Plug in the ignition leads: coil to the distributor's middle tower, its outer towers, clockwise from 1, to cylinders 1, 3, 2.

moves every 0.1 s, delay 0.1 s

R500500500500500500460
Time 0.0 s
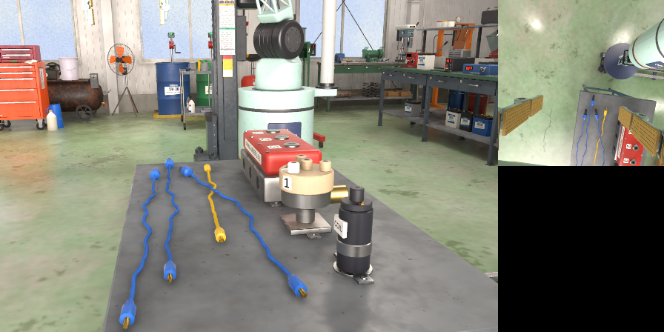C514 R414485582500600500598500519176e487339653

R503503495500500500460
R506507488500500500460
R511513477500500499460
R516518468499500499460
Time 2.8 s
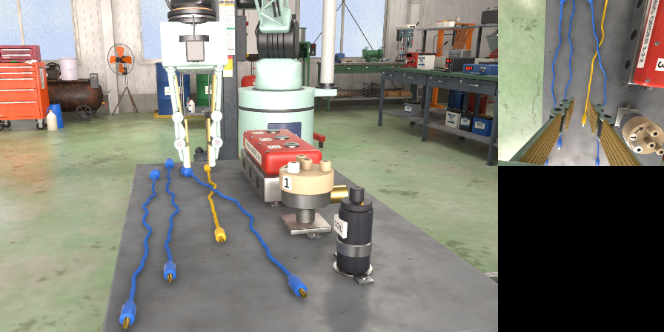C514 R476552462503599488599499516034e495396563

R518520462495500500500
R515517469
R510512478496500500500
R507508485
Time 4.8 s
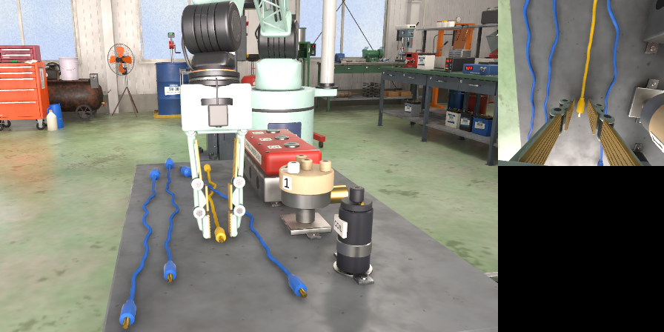C514 R484575443502598483599500516034e498417548

R500500501499500499466
hold
R499500500500500500500
hold
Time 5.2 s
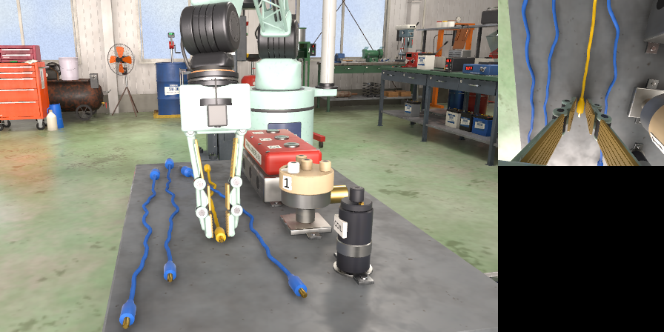C514 R484575443503598482599500516016e498417548

hold
hold
hold
hold
R501494495
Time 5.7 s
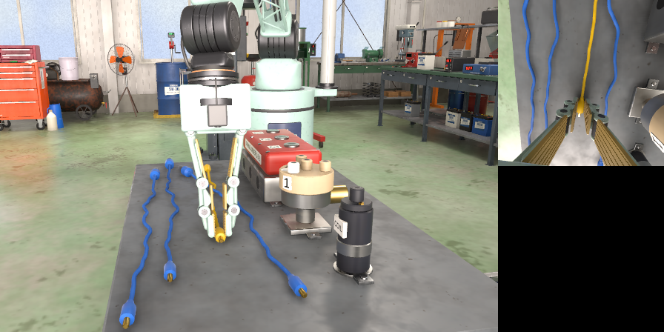C514 R484575443503598482599500516015e498417548

R503488489
R504482479501498502500
R504481470501495504500
R504485465501492508500
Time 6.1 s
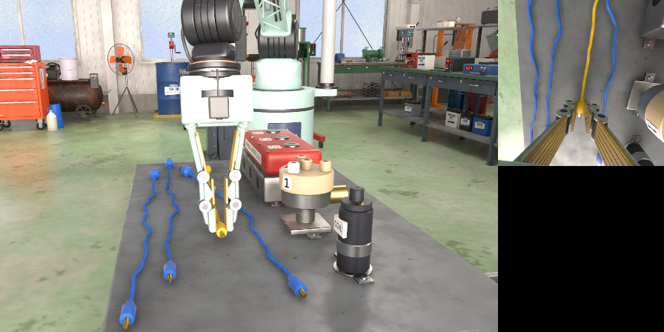C514 R485569436502599483598501518015e500420546

R505491462501488512500
R505495463501487514500
R504497466501488515500
R505498469501488515500
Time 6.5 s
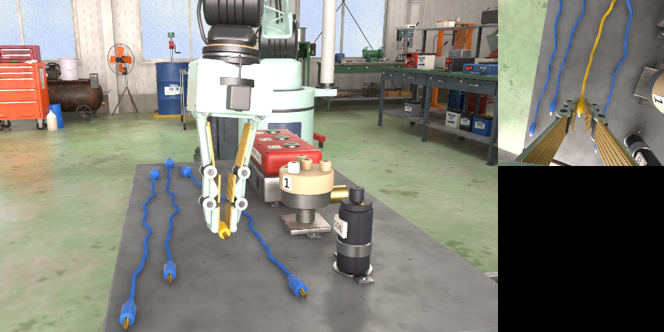C514 R487565423491599487594513533015e507431540

R507500471501487515500
R508500474502488516500
R510499477502488516500
R513499481503488516500
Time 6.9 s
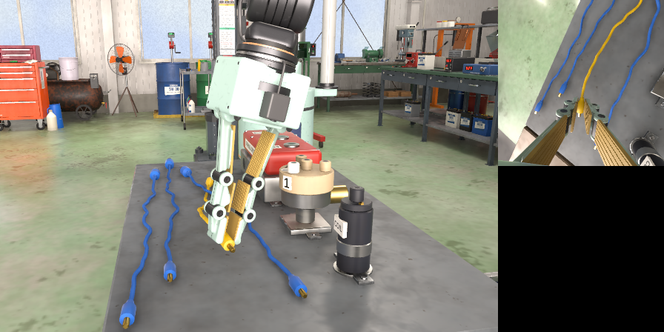C514 R490564409472595488580530552015e520452532

R515497486504488516500
R517495491505489516500
R518492495505489516500
R519489498506489516500
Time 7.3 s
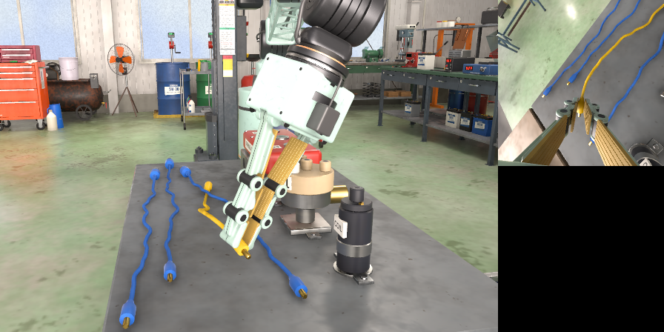C514 R496562404454588488561541567015e532463530

R519486501507489515500
R519484503507489515500
R520483504507489515500
R520482505507490515500
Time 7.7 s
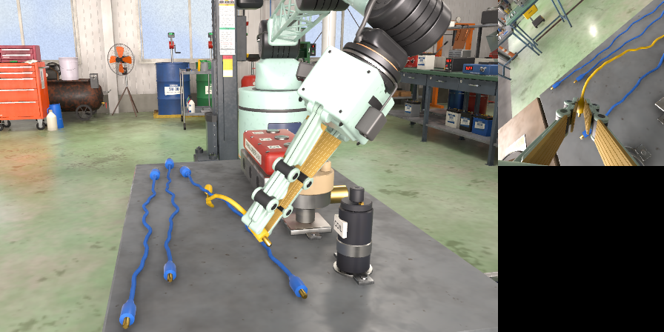C514 R503556404441579487542545579015e541464530

R520482505507490515500
R519481506507490515500
R520482506508490515500
R520484506508491515500
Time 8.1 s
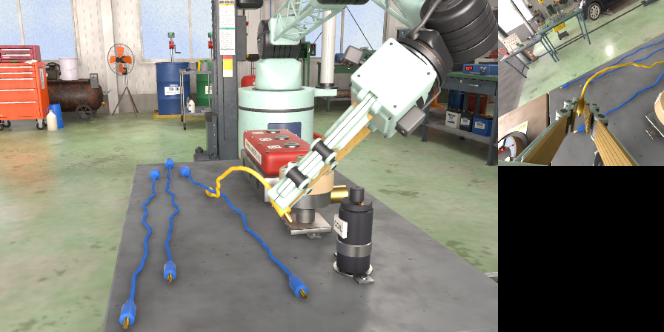C514 R512548406427566483519543588015e553461533

R520484505507491515500
R520485505507490514500
R521485505507490514500
R521487506508491514500
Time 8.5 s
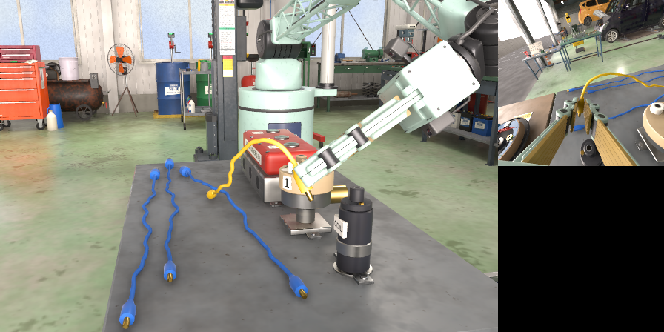C514 R521541409417551478496534594015e563458535

R521489506508491515500
R521492505507491515500
R521494505507491514500
R520497505507491513500
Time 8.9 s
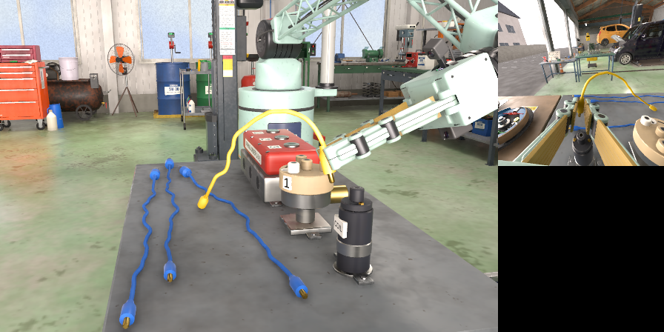C514 R530536411412536469475521595015e572455539

R518499505506492512500
R515502504505493510500
R512503503505495508500
R508503502504497506500
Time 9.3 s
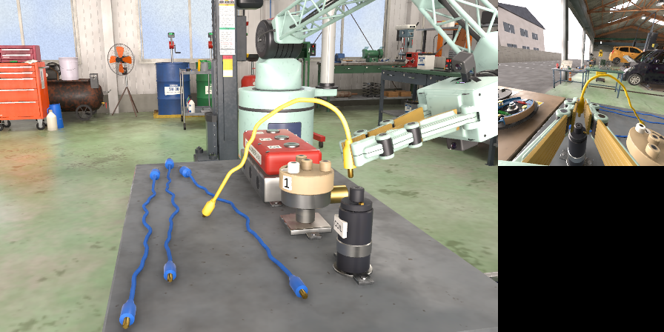C514 R539536413411522460460504591015e580454541

R505503501502498503500
hold
hold
hold
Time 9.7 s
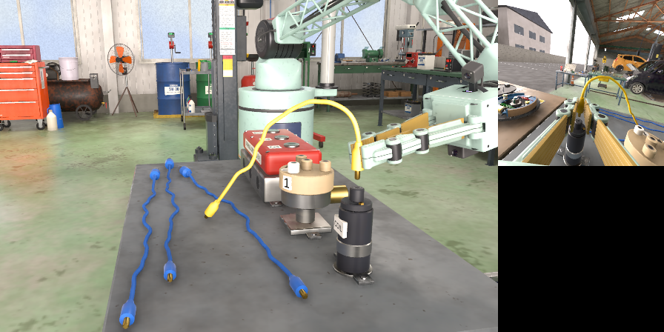C514 R541537414411519458457500590015e581455542

hold
hold
hold
hold
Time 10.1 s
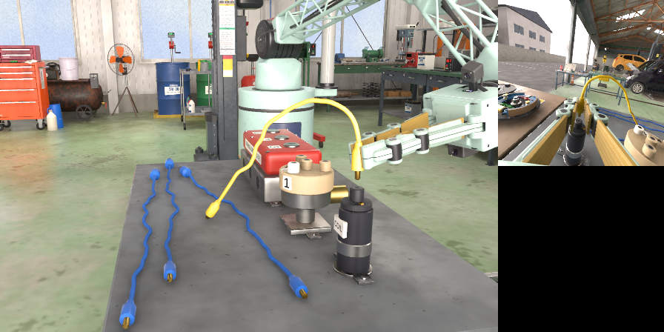C514 R541537414411520458457500590015e581455542

hold
R501504501500500502500
R501507501
R501510500
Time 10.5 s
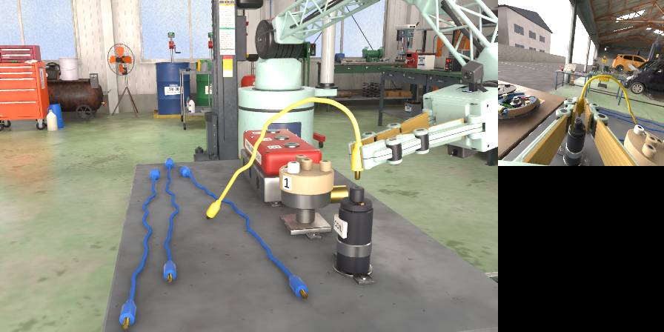C514 R541538414411519458457500590015e581457541

R500510500
R500509500
R500507501
R500506500
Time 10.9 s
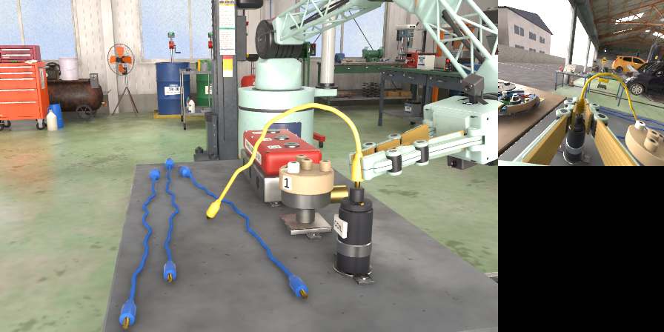C514 R541541414411518458457500590015e581460541

hold
hold
R500505500
R500508500501500499500
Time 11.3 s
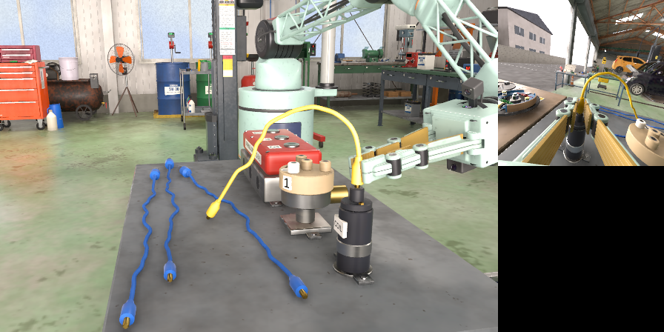C514 R541542414411518458457500590015e581461540

R500511500
R500513500501499498500
R499513500
R499511500502500497500
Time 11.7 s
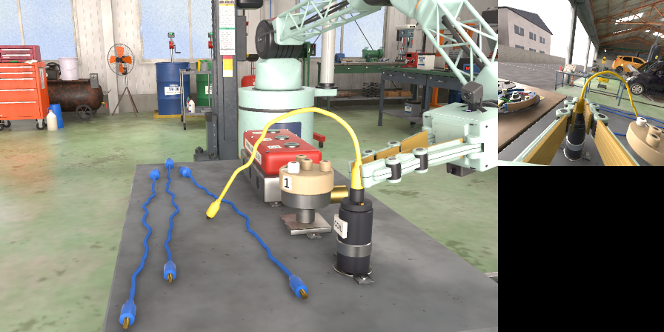C514 R541544414411517457457500590015e582462540

R500512500
R500512500
hold
hold
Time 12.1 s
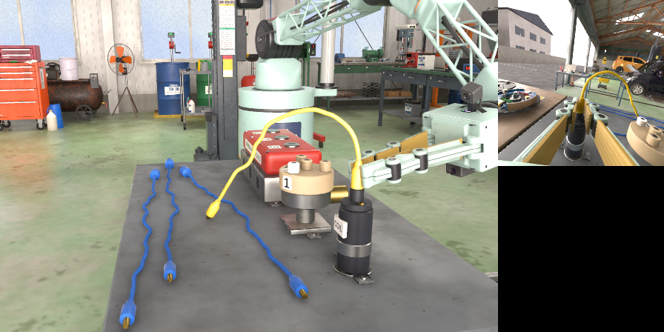C514 R541544414411517457457500590015e582462540

R500507500
R500503500501500499500
R500501500
R500499500501500500500
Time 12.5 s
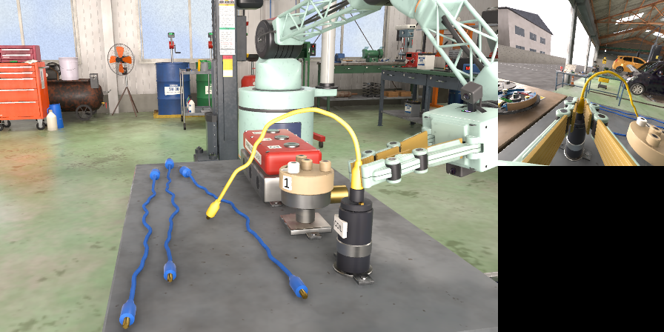C514 R541544414411518458457500590015e582461540

hold
hold
hold
hold
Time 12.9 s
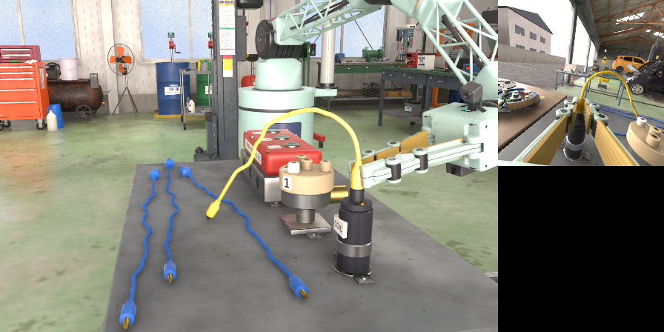C514 R541544414411518458457499590015e581461540

R500499500500500500513
hold
hold
hold
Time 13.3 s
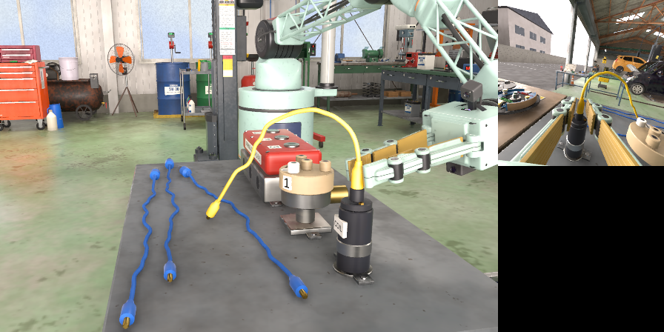C514 R541543414411518458457500590029e581461540

R502500501
R506499503
R512498506
R518497509
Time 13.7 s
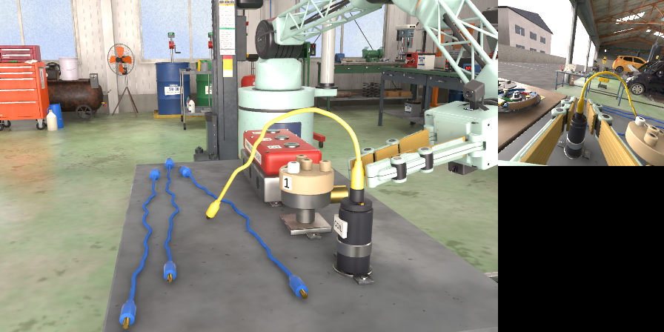C514 R544543415411518457457500590029e583460541

R520496510
R516496508
R510497504
R505499502
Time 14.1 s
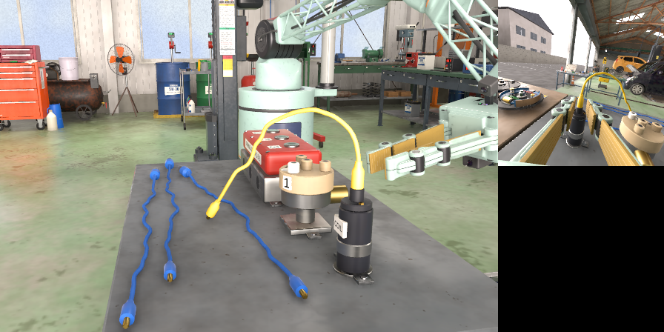C514 R550541419411518457456500590029e587458543

hold
hold
R496499505498503499505
R491498511496506498500
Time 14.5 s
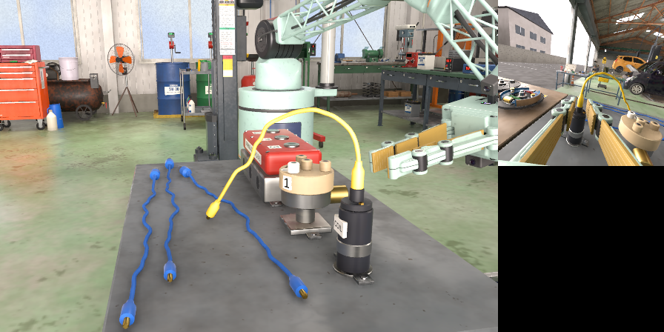C514 R551541419411518458457500590029e588458544

R486497518494509496500
R482496523493512495500
R479496526492515495500
R478496527492517495500
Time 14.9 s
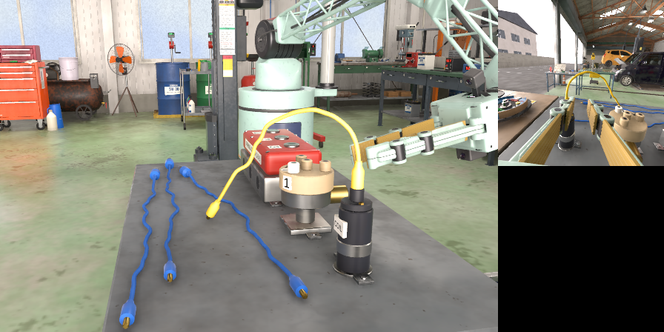C514 R544540428407520469471512595034e586456543

R478496527492518495500
R478495526492518495500
R479496525493518495500
R480496526493519495500
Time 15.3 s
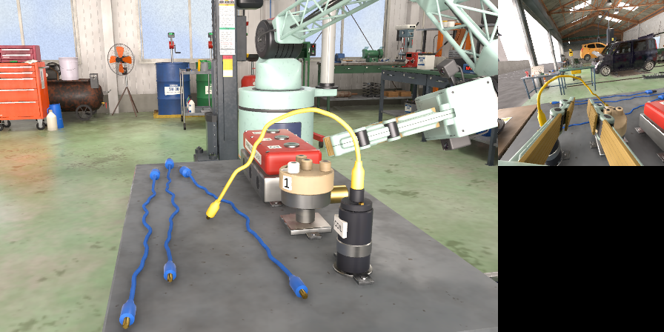C514 R534538441404526492499526596034e580454542

R481497525493519495500
R481498525493519496500
R482497526493519496500
R483497525494519496500
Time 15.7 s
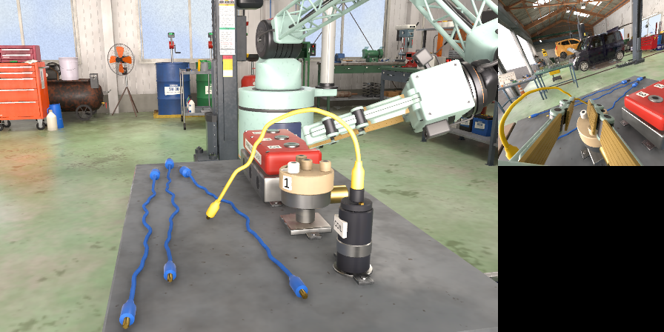C514 R526536452407533513526537589034e573452539

R484497526494519496500
R485498525494519497500
R485497525494519497500
R485499524494519497500
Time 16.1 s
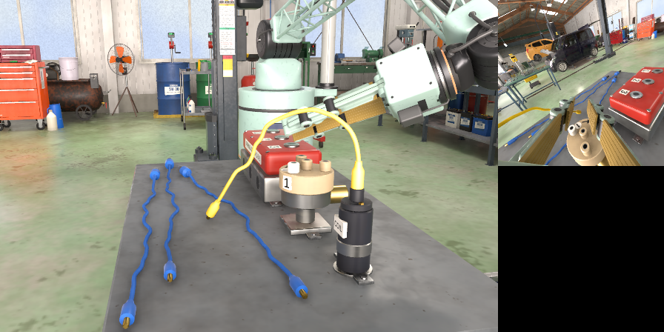C514 R519535463415540533550543575034e564450538

R485498524495520497500
R486499522495520497500
R486500521495520497500
R486500521495519497500
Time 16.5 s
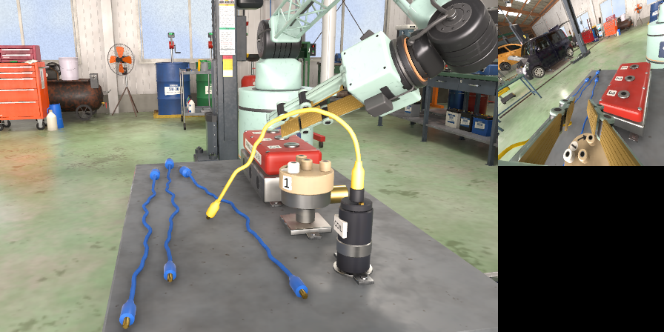C514 R514535471427547549568546557034e556448536

R485502520496519497500
R486502519496520497500
R486504516496520497500
R486504515496520497500
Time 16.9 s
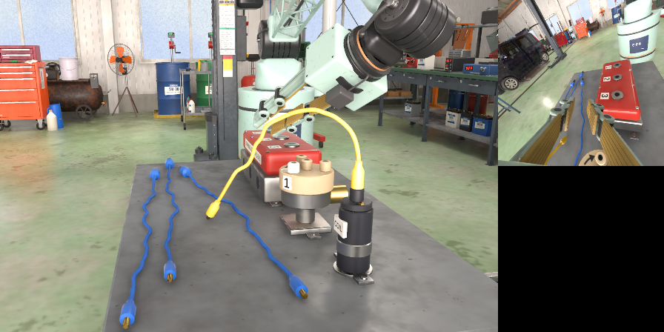C514 R508535480444553563582547533034e544446535

R486505514496520497500
R486506512496520497500
R486506510496519497500
R487507508497519498500
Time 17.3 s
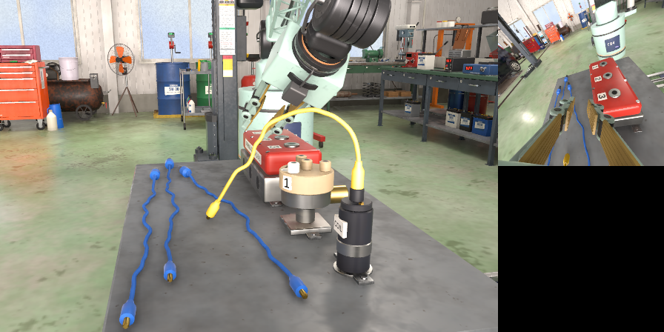C514 R501538486469560573589545501034e526444534

R488507507497520498500
R487509505497520497500
R487509504497519497500
R487510502497519498500
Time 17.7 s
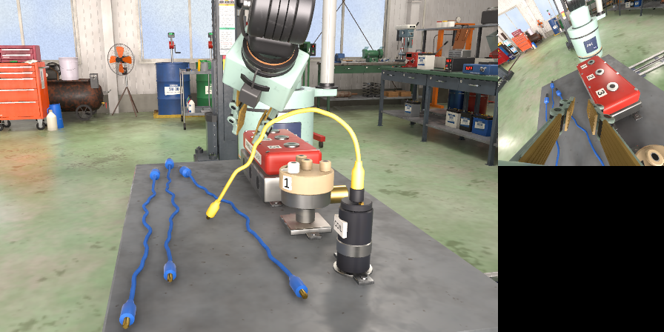C514 R496541488492564576587542474034e512446534

R488510500498520498500
R487510498498520498500
R487511496498519498500
R487510495498519498500
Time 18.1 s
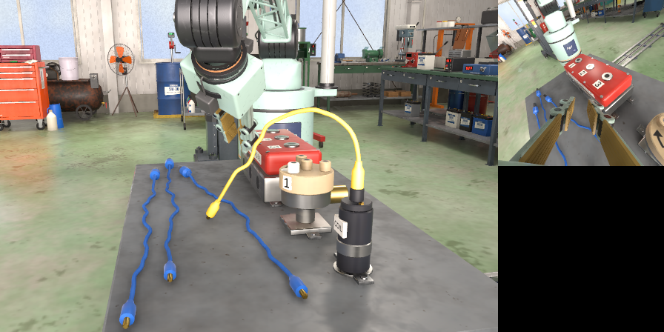C514 R490546488515566573576540449034e497450535

R487511493499519498500
R487512492499520498500
R487512490499520498500
R486510489499520498500
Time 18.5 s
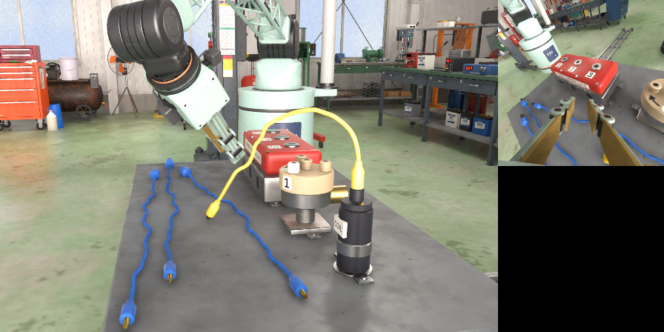C514 R485551484537566565559538429034e483456537

R486511487499519497500
R486511487499519498500
R486511485499520498500
R487509484500520498500
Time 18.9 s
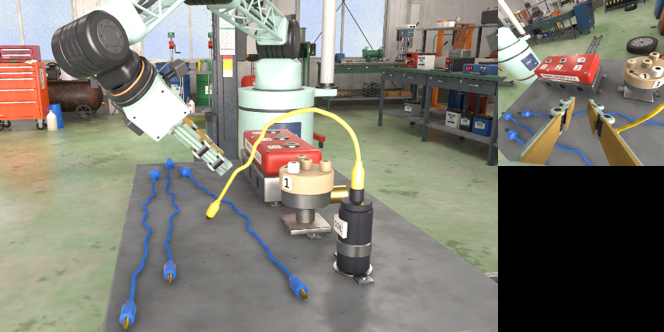C514 R480554479553565554540537416034e473460538

R486511482500520498500
R487510482500520497500
R486508482500520497500
R485509481500520498500
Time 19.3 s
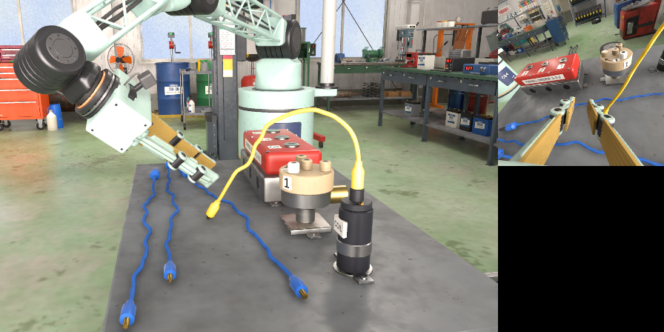C514 R473559470570562535512538408034e459467543

R486509480500519498500
R487508481500518498500
R489508484500516498500
R491505487499513499500
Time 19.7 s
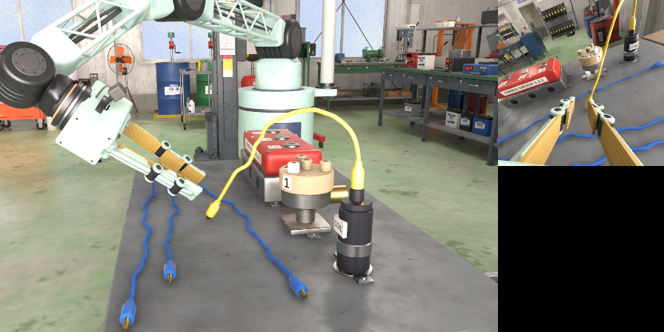C514 R467562462579559517490540409034e451470546

R494504490499509500500
R497502494500506500500
hold
R499500499499501501500
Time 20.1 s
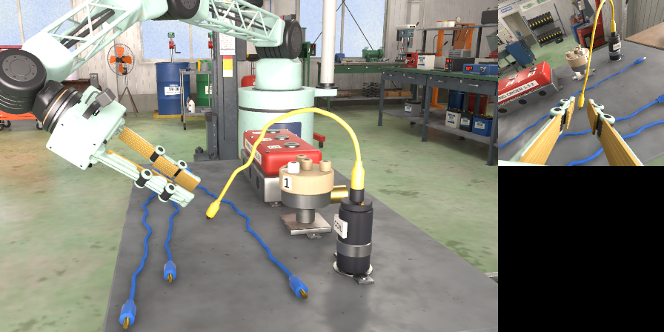C514 R465563459580559510482540410034e449468547

hold
hold
hold
hold
R505505502500501500500
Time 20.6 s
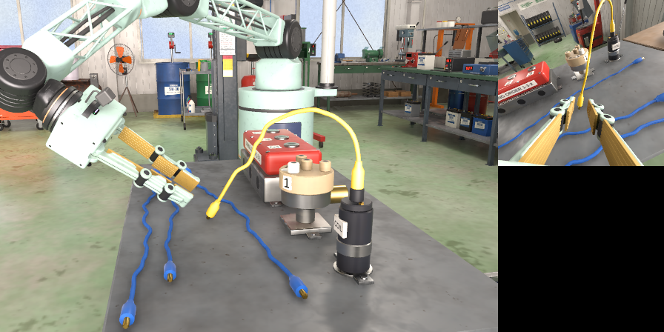C514 R465563459580559509481539410034e449467548

R512510503
R516513503500501501500
R517513502
R515510502500501501500
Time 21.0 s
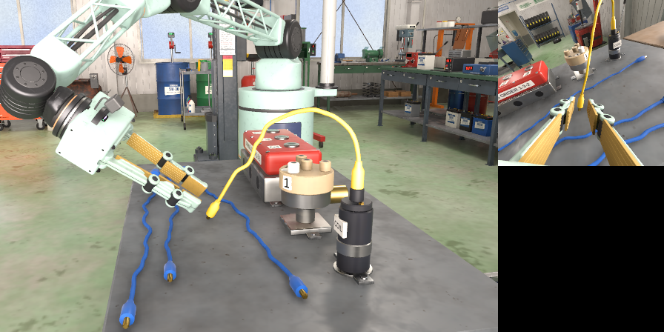C514 R470567460580559508480539410034e451464547

R512509501
R509506501
R506505500
R503503500
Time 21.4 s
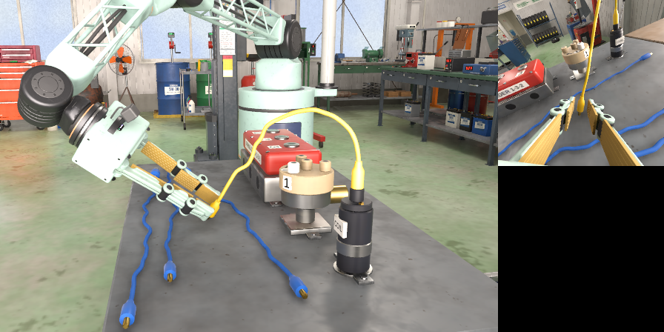C514 R476571461580560507479539410034e454461546

R501501500
hold
R500499500500500500466
hold
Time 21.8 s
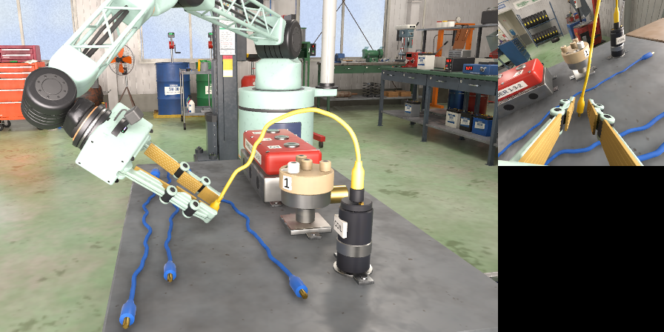C514 R476572461580560507479539410034e454461546

hold
hold
hold
hold
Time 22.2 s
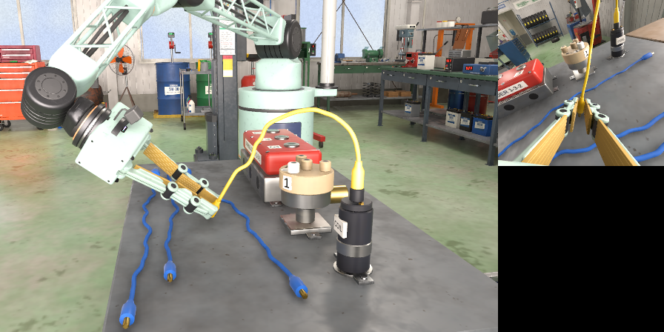C514 R476572461580560507479539410016e454461546

hold
hold
R497495500
R494487499
R494477499499500499500
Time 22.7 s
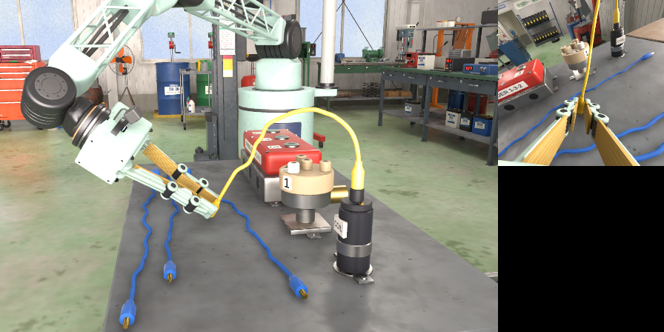C514 R476570461580560507479539410015e453460547

R499471499497501497500
R511465498493503494500
R522463497490504492500
R531463497488504490500
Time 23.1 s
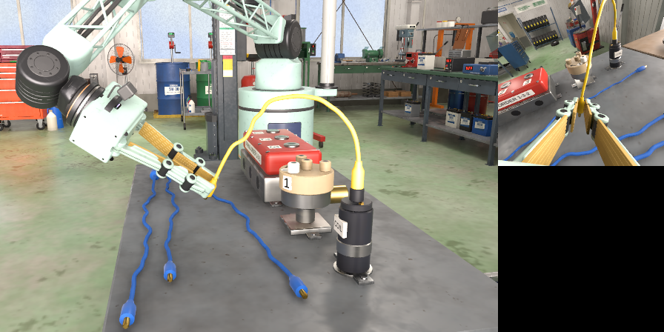C514 R478557460584555500478533408015e454446551

R537465496488504489500
R541468496488505489500
R543471496487505489500
R542477497487505489500
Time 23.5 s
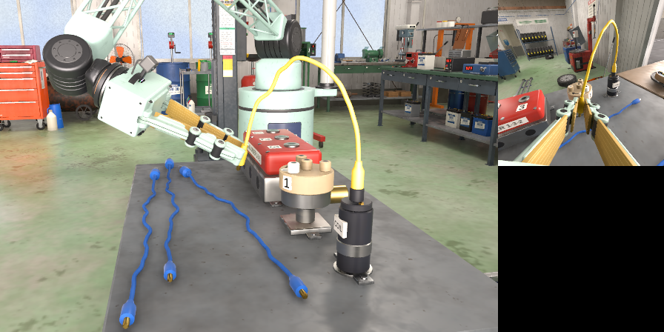C514 R495542459590541484475519405015e459431554

R541484497488504490500
R536491498490503491500
R529497498492503493500
R522501498493503494500
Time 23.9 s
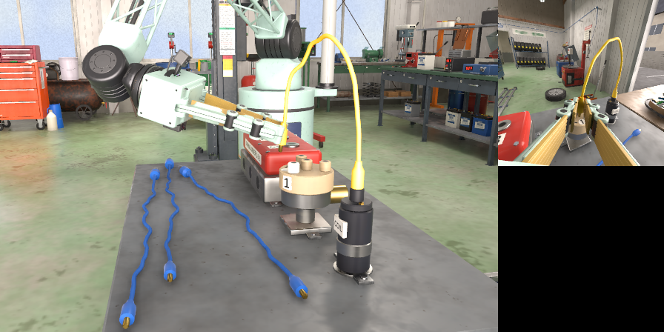C514 R510536458593527473470507405015e464427554

R518503499495502496500
R514503500496501497500
R510503500
R505502500499500499500
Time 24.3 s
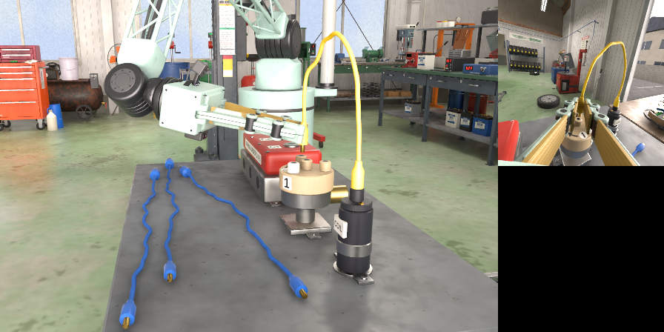C514 R518536457593518468467501406015e467428552

hold
hold
hold
R500504499
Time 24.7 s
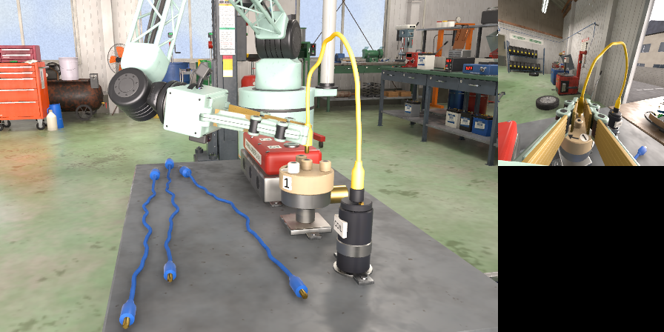C514 R519537457593517468467500406015e468429551

R500507499
R500509499
R500509500
R500509500500501500500
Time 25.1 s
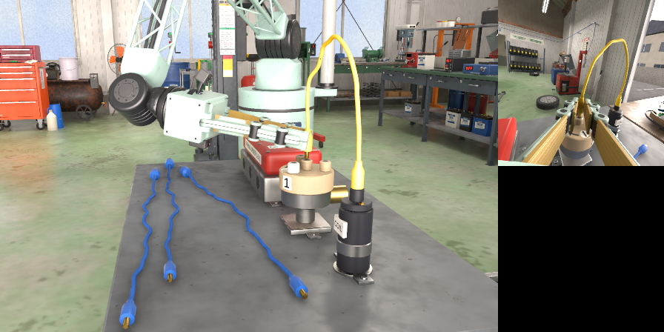C514 R519540457593517468467500406015e467432550

R501508500
hold
R500504499
hold
